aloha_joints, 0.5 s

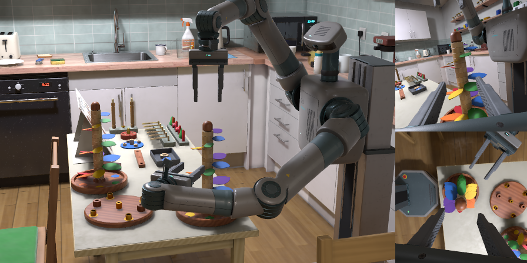R joints 148 -7 -128 73 -21 82 150, 532 104 433, 1 0 -100, 99 -13 1, 70. L joints 62 33 -46 54 147 -114 -83, 605 213 222, -56 -83 0, -83 56 0, 64. Torso joints 567. Base. Camera 866 1934 868, -16 -95 -29, -99 16 0
[1.078, 0.578, -0.796, 0.940, 2.572, -1.998, -1.452, 0.50, 2.588, -0.131, -2.235, 1.267, -0.365, 1.424, 2.618, 0.55, 0.567, 0.000, 0.000, 0.000]

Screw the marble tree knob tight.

done
